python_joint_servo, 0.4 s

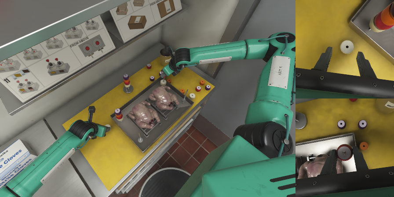R joints 111 73 -124 116 -110 58 51, 572 -409 157, 42 0 -91, -2 -100 0, 35. L joints 86 34 -106 104 -105 49 16, 590 47 78, 22 -37 -90, -87 -50 -1, 55. Torso joints 745. Base. Camera 212 73 856, 38 -36 -86, -69 -72 0
right.servo_j([1.939, 1.277, -2.161, 2.027, -1.923, 1.004, 0.882])
right.gripper.move(0.035)
left.servo_j([1.498, 0.586, -1.842, 1.815, -1.839, 0.855, 0.271])
left.gripper.move(0.055)
torso.move(0.745)
base.move(0.000, 0.000, 0.000)

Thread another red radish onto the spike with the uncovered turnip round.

right.servo_j([1.760, 1.252, -2.116, 1.988, -2.041, 0.924, 0.940])
right.gripper.move(0.047)
left.servo_j([1.495, 0.585, -1.844, 1.813, -1.843, 0.852, 0.273])
torso.move(0.748)
